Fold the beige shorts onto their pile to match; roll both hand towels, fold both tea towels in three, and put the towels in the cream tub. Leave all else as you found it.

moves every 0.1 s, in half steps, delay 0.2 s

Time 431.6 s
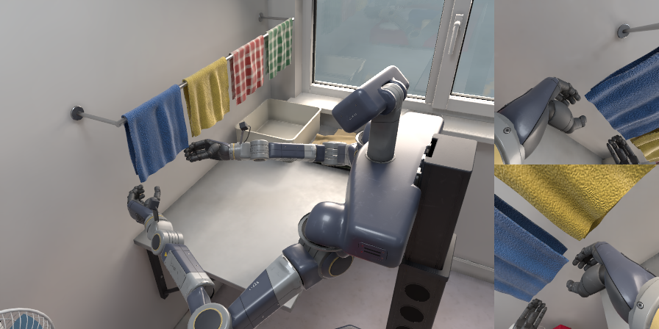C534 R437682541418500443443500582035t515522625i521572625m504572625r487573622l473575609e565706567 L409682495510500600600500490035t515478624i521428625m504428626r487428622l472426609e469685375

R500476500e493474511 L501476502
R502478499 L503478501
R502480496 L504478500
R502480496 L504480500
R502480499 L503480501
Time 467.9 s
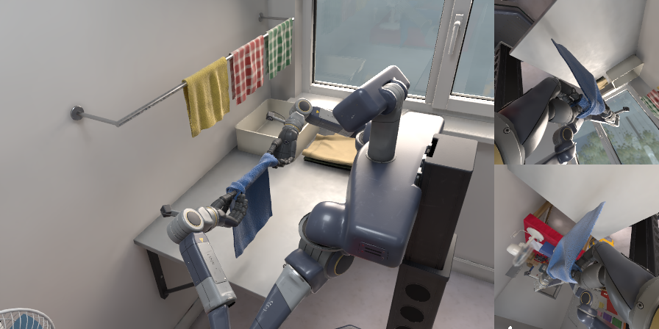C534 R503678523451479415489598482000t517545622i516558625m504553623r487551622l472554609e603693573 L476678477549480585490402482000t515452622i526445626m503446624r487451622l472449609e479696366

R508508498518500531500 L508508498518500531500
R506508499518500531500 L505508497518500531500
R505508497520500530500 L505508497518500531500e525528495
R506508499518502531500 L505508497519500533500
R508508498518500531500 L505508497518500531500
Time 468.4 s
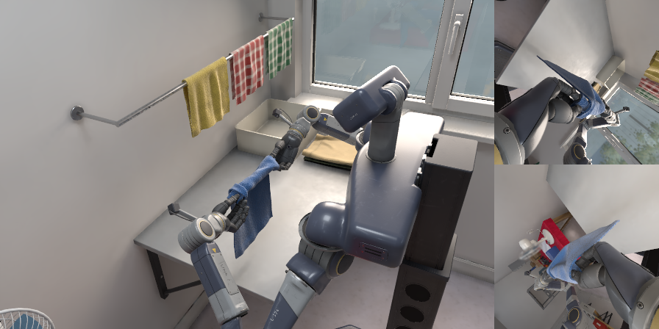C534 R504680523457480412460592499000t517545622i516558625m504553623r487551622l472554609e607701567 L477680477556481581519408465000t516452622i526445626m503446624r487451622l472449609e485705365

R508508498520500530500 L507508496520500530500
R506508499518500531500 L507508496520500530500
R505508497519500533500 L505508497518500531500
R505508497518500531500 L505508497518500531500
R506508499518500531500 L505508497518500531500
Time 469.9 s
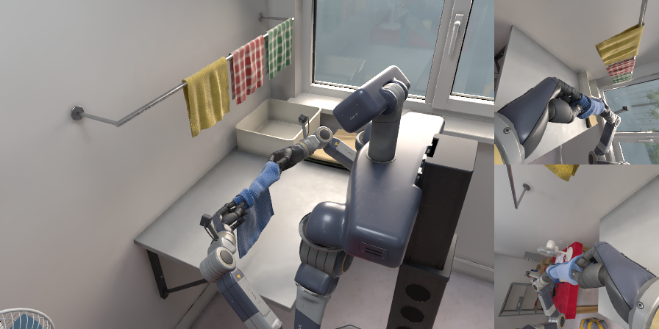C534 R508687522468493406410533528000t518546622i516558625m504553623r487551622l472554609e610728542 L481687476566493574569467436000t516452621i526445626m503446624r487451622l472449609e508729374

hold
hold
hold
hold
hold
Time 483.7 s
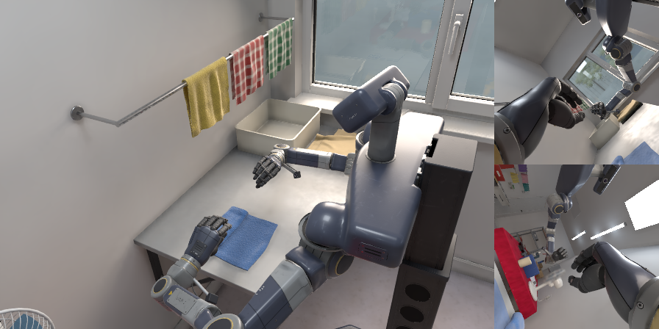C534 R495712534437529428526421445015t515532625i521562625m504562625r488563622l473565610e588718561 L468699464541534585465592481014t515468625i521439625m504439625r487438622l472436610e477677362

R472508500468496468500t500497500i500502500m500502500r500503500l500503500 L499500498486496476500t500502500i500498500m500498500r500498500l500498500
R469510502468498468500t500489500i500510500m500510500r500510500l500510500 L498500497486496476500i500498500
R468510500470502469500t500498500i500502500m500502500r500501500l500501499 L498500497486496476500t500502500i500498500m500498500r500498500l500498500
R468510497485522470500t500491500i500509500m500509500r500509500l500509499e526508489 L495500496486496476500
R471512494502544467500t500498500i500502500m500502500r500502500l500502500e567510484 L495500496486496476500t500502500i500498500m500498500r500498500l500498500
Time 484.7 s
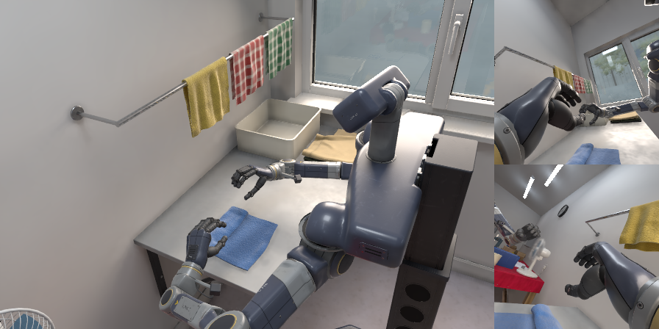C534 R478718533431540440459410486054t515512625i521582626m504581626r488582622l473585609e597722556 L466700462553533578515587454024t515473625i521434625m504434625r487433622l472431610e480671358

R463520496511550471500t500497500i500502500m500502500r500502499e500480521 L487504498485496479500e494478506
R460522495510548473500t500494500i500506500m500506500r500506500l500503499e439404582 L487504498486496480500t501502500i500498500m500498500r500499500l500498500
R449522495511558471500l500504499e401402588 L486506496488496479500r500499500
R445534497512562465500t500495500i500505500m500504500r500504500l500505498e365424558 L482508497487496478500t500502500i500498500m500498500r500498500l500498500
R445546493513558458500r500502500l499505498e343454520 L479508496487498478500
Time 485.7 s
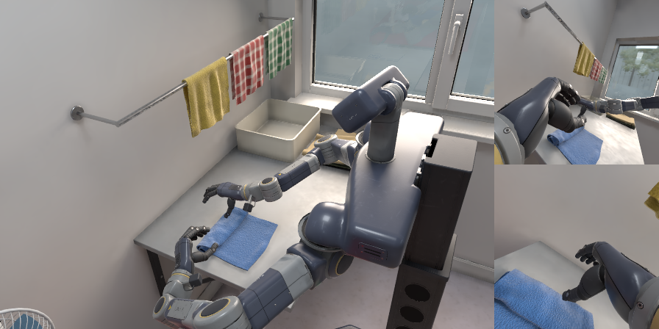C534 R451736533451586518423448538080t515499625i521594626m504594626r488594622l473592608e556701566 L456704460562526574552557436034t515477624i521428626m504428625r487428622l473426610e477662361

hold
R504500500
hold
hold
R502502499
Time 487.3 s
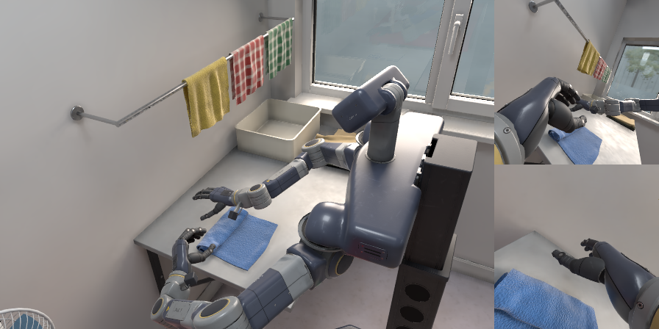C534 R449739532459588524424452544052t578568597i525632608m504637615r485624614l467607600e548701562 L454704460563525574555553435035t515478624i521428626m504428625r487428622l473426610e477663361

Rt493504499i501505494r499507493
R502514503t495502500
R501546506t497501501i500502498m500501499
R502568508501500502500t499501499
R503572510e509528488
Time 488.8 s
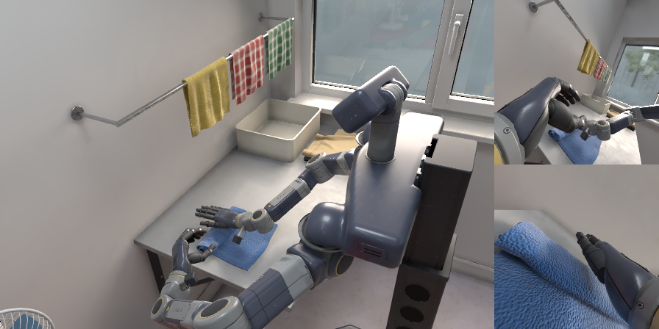C534 R449768535457587526425450543030t556604574i527644597m504654602r482645597l460620589e552714556 L454704460563525574555553435035t515478624i521428626m504428625r487428622l473426610e477663361

hold
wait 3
R502496503
hold
hold
hold
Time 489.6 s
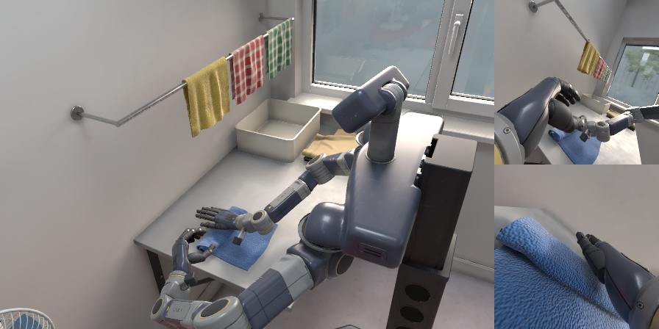C534 R449769536457587526425450544030t556604574i527644597m504654602r482645597l460620589e552714555 L454704460563525574555553435035t515478624i521428626m504428625r487428622l473426610e477663361

R503508501e496498498
R503518501e494502494
R502518499e496506493
R502514499e499506494
R504506500e501502497
R506500499e500500500
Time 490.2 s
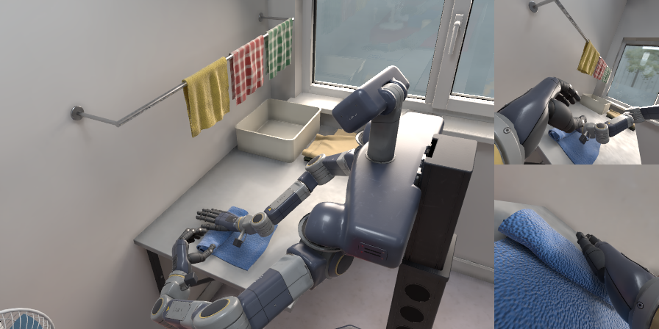C534 R449772536457587526425450544030t556604574i527644597m504654602r482645597l460620589e552715555 L454704460563525574555553435035t515478624i521428626m504428625r487428622l473426610e477663361

R511498496
R515498494
R518500492
R521500488
R524500486
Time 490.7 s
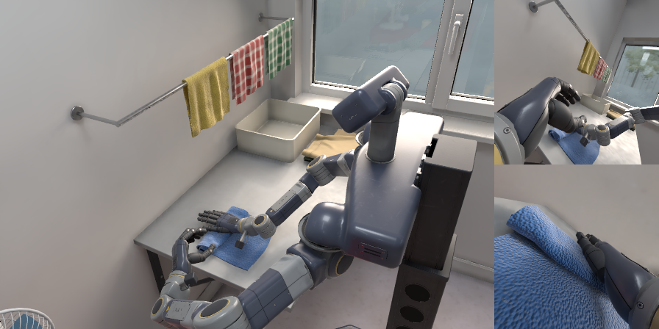C534 R451773535457587526425450544030t556604574i527644597m504654602r482645597l460620589e553716555 L454704460563525574555553435035t515478624i521428626m504428625r487428622l473426610e477663361

R528498484
R532498484e514504504
R534500483e514504504
R537500481e517508502
R536500479e516508500
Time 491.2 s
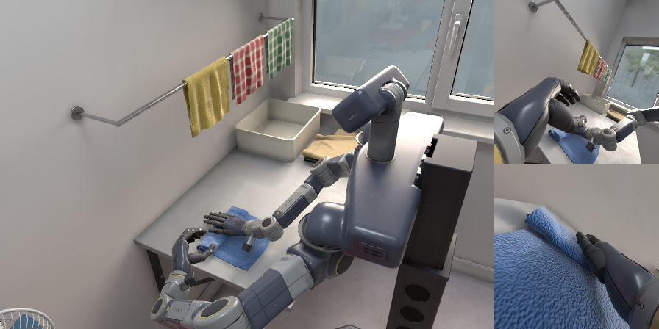C534 R458773531457587526425450544030t556604574i527644597m504654602r482645597l460620589e557718555 L454704460563525574555553435035t515478624i521428626m504428625r487428622l473426610e477663361

R521498488
R507498496
hold
hold
hold
R511488491497500495500
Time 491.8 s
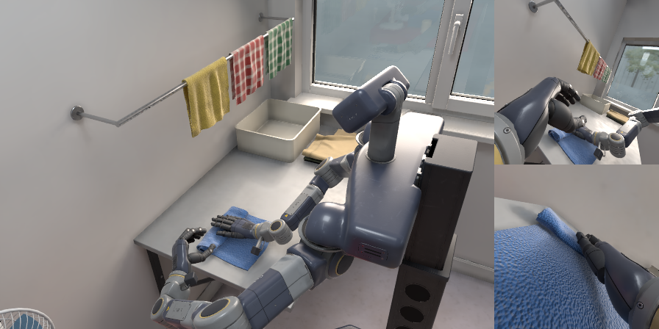C534 R464773527457587526425450544030t556604574i527644597m504654602r482645597l460620589e560719555 L454704460563525574555553435035t515478624i521428626m504428625r487428622l473426610e477663361

R520480484493500488500
R519480485491500484500
R514488488489500485500
R509498492
R507508496
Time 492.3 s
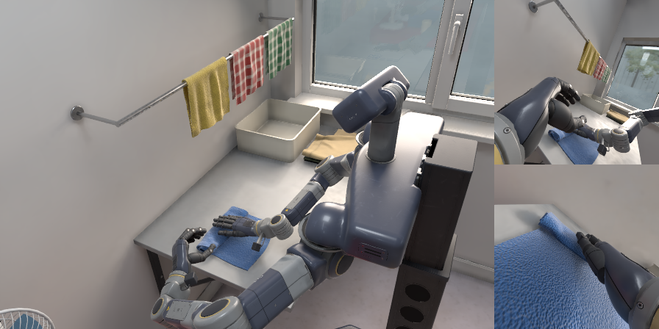C534 R468770524465591521421459546030t556604574i527644597m504654602r482645597l460620589e561718556 L454704460563525574555553435035t515478624i521428626m504428625r487428622l473426610e477663361

R508510498
R506510499
R508506498
R510502497e497496502
R513498495e497496502
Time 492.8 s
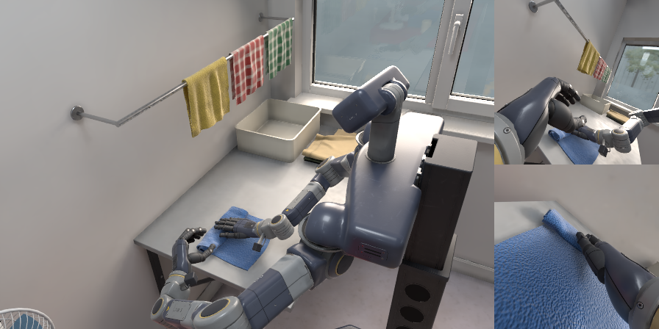C534 R469772522467592519420462547030t556604574i527644596m504654602r482645597l460620589e561719556 L454704460563525574555553435035t515478624i521428626m504428625r487428622l473426610e477663361

R514498492e502502499
R516500491
R518500492
R522498490
R522498487
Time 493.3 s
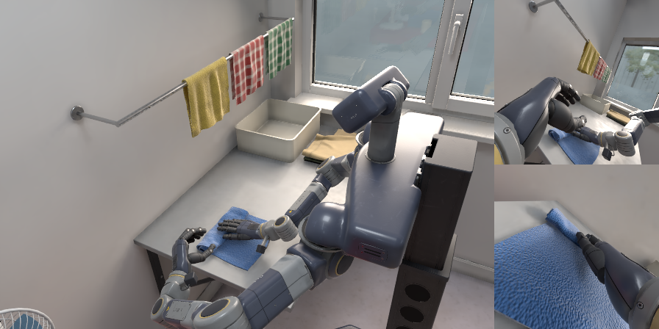C534 R473772520467592519420462547030t556604574i527644596m504654602r482645597l460620589e562719556 L454704460563525574555553435035t515478624i521428626m504428625r487428622l473426610e477663361

R524500486
R527498487
R527498487
R526498485
R517500490
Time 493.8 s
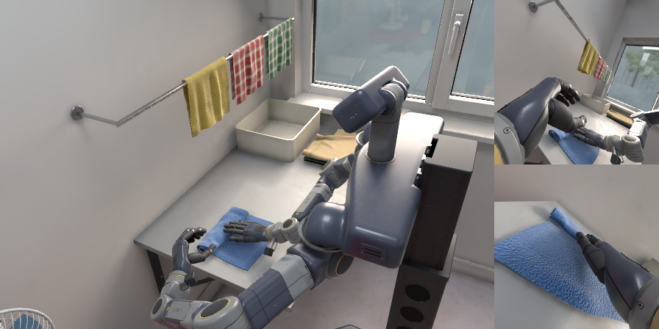C534 R479772517467592519420462547030t556604574i527644596m504654602r482645597l460620589e565720556 L454704460563525574555553435035t515478624i521428626m504428625r487428622l473426610e477663361

hold
hold
hold
R503498501
R501496502e493494504
R496490505
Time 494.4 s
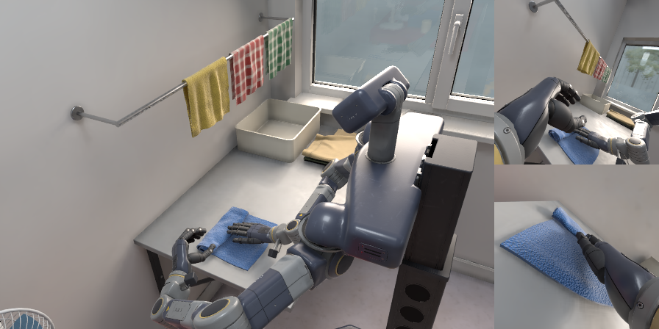C534 R482772515467592519420462547030t556604574i527644596m504654602r482645597l460620589e566721556 L454704460563525574555553435035t515478624i521428626m504428625r487428622l473426610e477663361

R488484507
R483486510
R480490514
R474494520
R468498521500500500500
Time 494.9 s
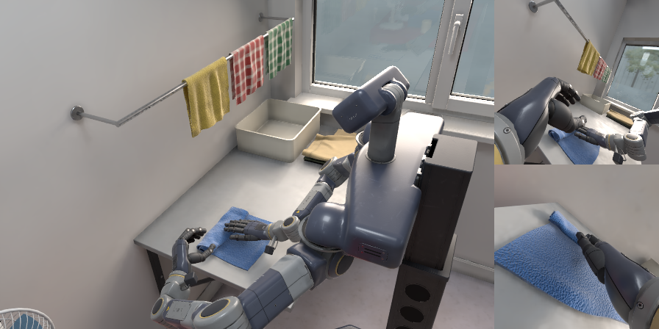C534 R479769517467592519420462547030t556604574i527644596m504654602r482645597l460620589e565720556 L454704460563525574555553435035t515478624i521428626m504428625r487428622l473426610e477663361

R470502520
R475504517e485492502
R487510510
R498514504
R503518498
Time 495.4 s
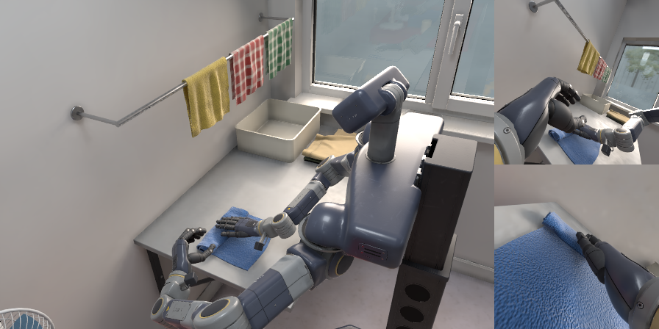C534 R470770522467593519420462547030t556604574i527644596m504654602r482645597l460620589e562718557 L454704460563525574555553435035t515478624i521428626m504428625r487428622l473426610e477663361

R503516498
R504508500
R506502499l500503496
R510500494l500503496
R514500492l500503495
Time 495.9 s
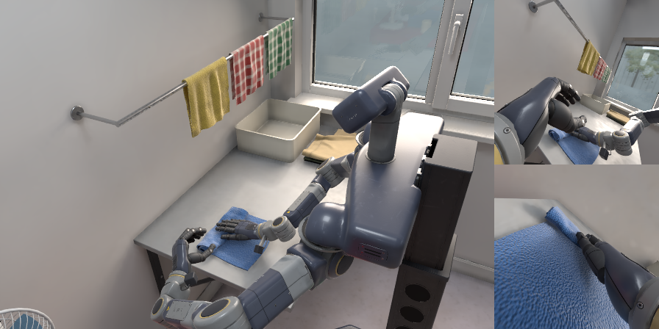C534 R471773522467592519420462547030t556604574i527644596m504654602r482645597l460621588e562719556 L454704460563525574555553435035t515478624i521428626m504428625r487428622l473426610e477663361

R518500492l499503495
R522500490l499503494
R525500488l499503494
R526500485l499502495e504500500
R528500484l499502495
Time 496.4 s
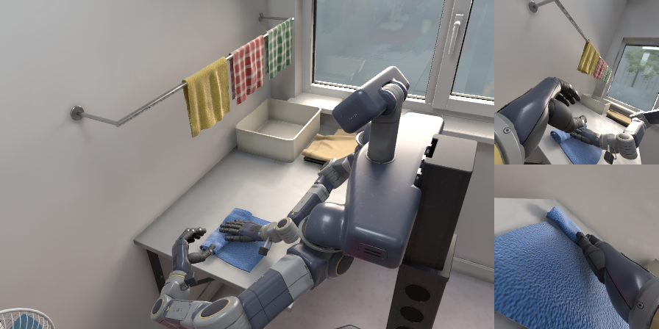C534 R475774519467592519420462547030t556604574i527644596m504654602r482645597l460623585e564720556 L454704460563525574555553435035t515478624i521428626m504428625r487428622l473426610e477663361

R528498484l499501498
R520500491l500501499
R508500498
hold
hold
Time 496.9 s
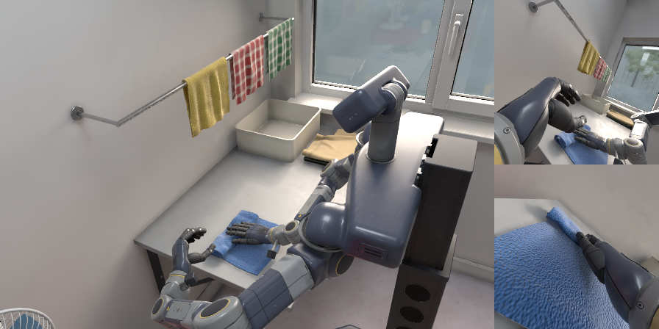C534 R481774516467592519420462547030t556604574i527644596m504654602r482645597l460624584e566721555 L454704460563525574555553435035t515478624i521428626m504428625r487428622l473426610e477663361

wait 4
Lt500501500i500498500m500501500
Lt500508502i499490502m500510494r500505498l500501500
Lt500520501i497478501m501524477r501522485l503515496
Lt500528500i495473499m502524462r502532464l506530481
Lt500526497i495478496m502515462r503525455l506532463
Li497488497m501505477r501510465l502520460
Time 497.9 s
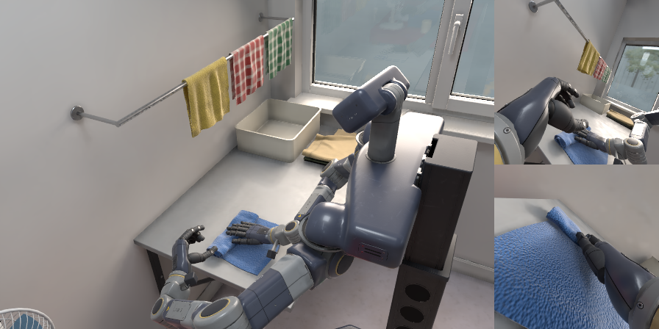C534 R481774516467592519420462547030t556604574i527644596m504654602r482645597l460625583e566721555 L454704460563525574555553435047t515491626i519412627m504447610r488444612l475435607e477663361

Lm500503490l501506473
Lm500501494r500500495
Lr501500498
R503490501 Lr501500498l501500498
R503472501 Lm500500499r500500498
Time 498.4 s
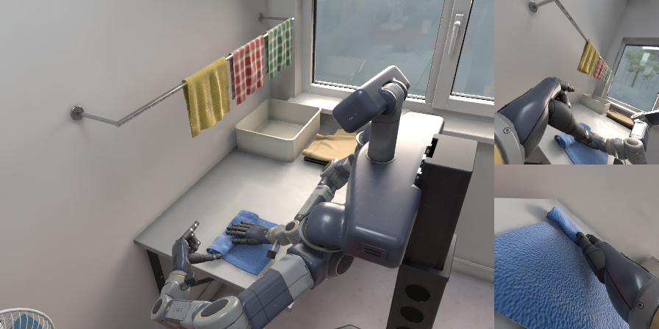C534 R481774516467592519420462547030t556604574i527644596m504654602r482645597l460625583e566721555 L454704460563525574555553435071t515512623i515396624m506457576r490461570l478462563e477663361

R503458501 Lr500499497l500499497
R505454501
R506456503497498499500e499484514 Lr500499499l500499499
R507456505493498500500e505480520
R511458507488498500500
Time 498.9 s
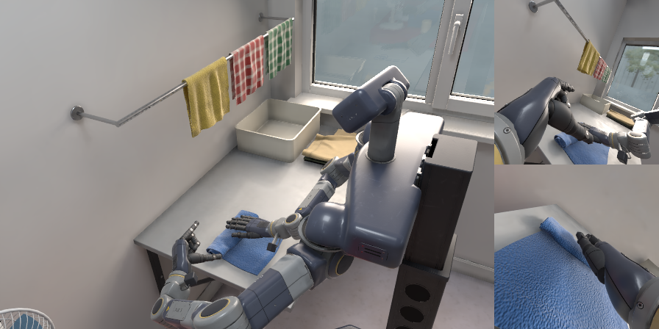C534 R481765516467593519420462547030t556604574i527644596m504654602r482645597l460625583e566720557 L454704460563525574555553435071t515512623i515396624m506457575r490460566l479461560e477663361

R515460510486498499500
R519460512486498499500
R521460513488498500500
R525460515488498500500
R529462518487498498500e540470525
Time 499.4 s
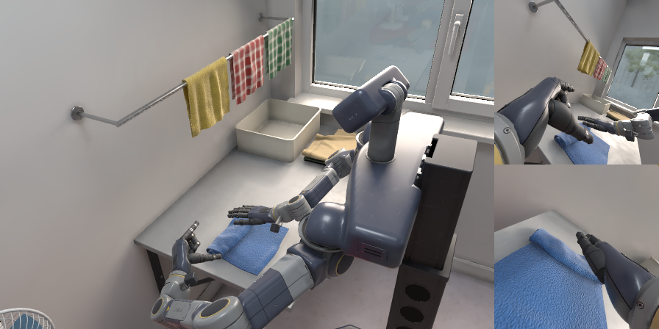C534 R485753518468594507419468549030t556604574i527644596m504654602r482645597l460625583e572715563 L454704460563525574555553435071t515512623i515396624m506457575r490460566l479461560e477663361

R533464520486498499500e545466525
R537464520486498499500e552466523
R540464521488498500500e559464519
R541466523488498500500
R533474518490498499500
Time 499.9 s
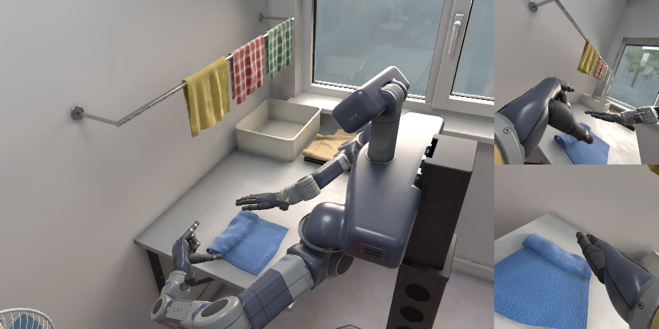C534 R493743523469595495418475551030t556604574i527644596m504654602r482645597l460625583e584707569 L454704460563525574555553435071t515512623i515396624m506457575r490460566l479461560e477663361

hold
hold
R500500500
hold
Rt503498501i499498502m500499501 L504498500
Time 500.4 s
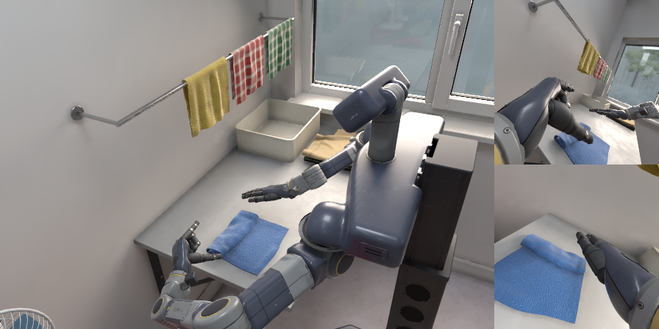C534 R498739526469595490417479551030t556604574i527644596m504654602r482645597l460625583e594700571 L454704460563525574555553435071t515512623i515396624m506457575r490460566l479461560e477663361

Rt519481512i496490511m499477517r500491508l500499501
Rt521452530i492480518m499431522r502455523l502479517
Rt500424544i491472521m501400490r505411506l511437517
Rt456411539i493474516m502420459r507410466l518419486
Rt445430521i496481510m503461452r506444450l514441461
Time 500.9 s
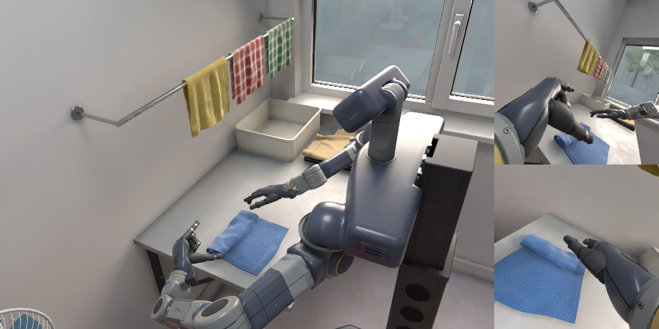C534 R498739526469595490417479551028t576574595i521630611m503605625r484616616l461612595e594700571 L454704460563525574555553435071t515512623i515396624m506457575r490460566l479461560e477663361

Rt459459504l511478461
Rt483481497m500499492l505499482
Rt490493498m500500498r500500494
Rt493497499l500500498
Rl500500499
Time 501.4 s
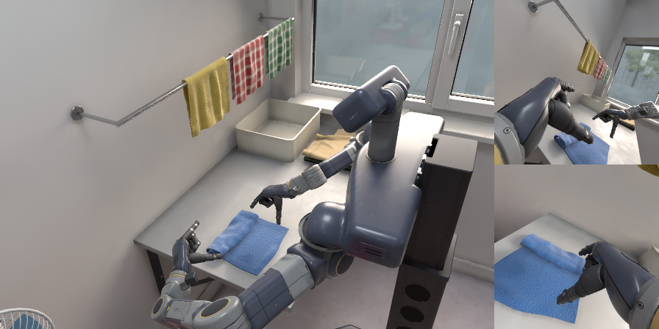C534 R498739526469595490417479551071t522489624i515606624m506544575r490540570l479539561e594700571 L454704460563525574555553435071t515512623i515396624m506457575r490460566l479461560e477663361

hold
hold
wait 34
R508504502496500500500t500503501i500497501 L515516510489494502500t500497501i500502501
R512508505491500501500t500505501i500489503m500500499r500500499 L529536518478488501500t500495502i500505502m500500499r500500499l500500499
R515508505488498500500t500517504i500478504m500500497r500500497l500500498 L534540519473486502500t500483504i500517504m500500497r500500497l500500498
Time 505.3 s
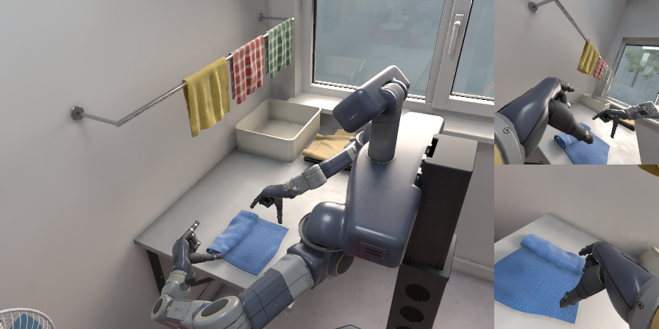C534 R498739526469595489417479551072t515488623i515606624m506544575r490540566l479539560e594700571 L455705461562526574555552435071t515512623i515396624m506457575r490460566l479461560e477663361

R516508507488498500500t500505501i500493501m500499500r500500499l500499500 L534540522474484503500t500495501i500505501m501500500r499500500l501500500
R516510507488498500500t500503500m500500501r500500501l500500501 L533540520476484502500t500497500m500500501r500500501l500500501
R515510505490498499500t500502498i500504498l500500501 L533540520475486501500t500498498i500498498l500500501
R512510505490498499500t500500499i500500499 L533540520473486502500t500499500i500498499
R512510505490498499500t500505499i500497499 L532540523474484503500t500488501i500509501m500500497r500500497l500500498
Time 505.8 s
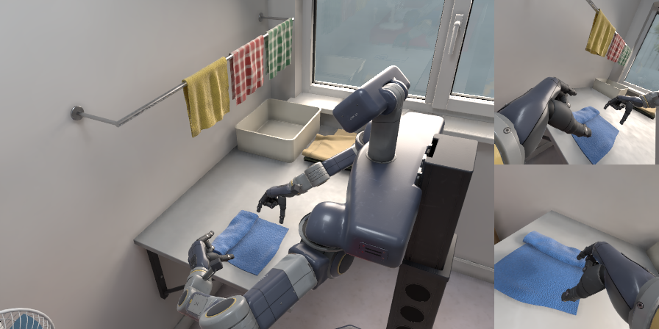C534 R502742527470593479416485552056t515498625i515593626m506544574r490540566l479539560e603698570 L463717467551545573564537433055t515502625i515407627m506457574r490460566l479461560e480660358

R515510505490498499500i500495500 L532540523476484502500t500497500i500500499m500499500r499500500l501500500
R515510505488498500500t500508500i500495500 L531540521475486501500t500494499i500506499m500500501
R514510504488498500500i500494500 L532540523473486502500t500496499i500502498r500500501l500500501
R515508505491498501500t500506500i500495500 L534542522474484503500t500493499i500507499
R513508506491498501500t500504500i500495500 L533542520474484503500t500499500i500501500
